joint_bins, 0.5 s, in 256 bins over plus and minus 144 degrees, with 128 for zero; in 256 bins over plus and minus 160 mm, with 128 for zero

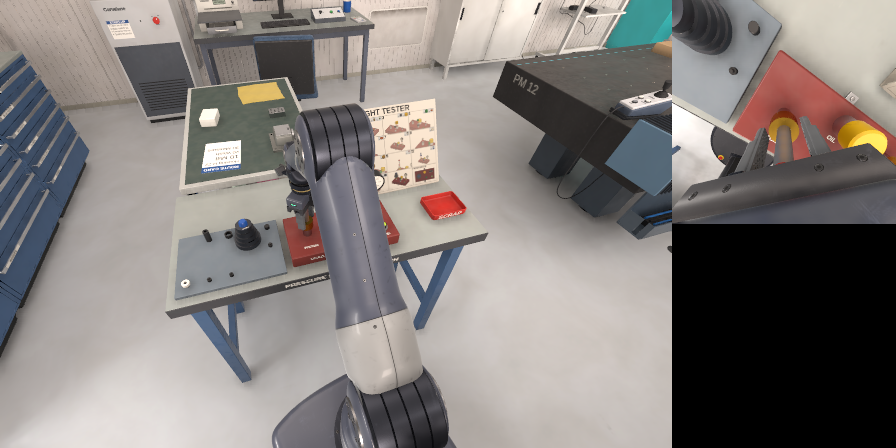R joints 10 53 67 0 60 130, 602 -96 907, 0 0 -100, 64 -77 0, 47. Torso joints 526. Camera 12 116 1552, 60 -32 -73, -47 -88 0

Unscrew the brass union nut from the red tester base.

128 128 128 128 128 157 110 128
